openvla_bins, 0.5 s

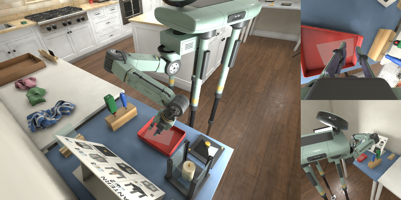R 19 152 797, -37 53 76, -82 -57 0, 26. Base. Camera 1505, -7 -75 -66

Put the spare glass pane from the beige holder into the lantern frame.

35 120 118 115 151 118 55 128 128 128
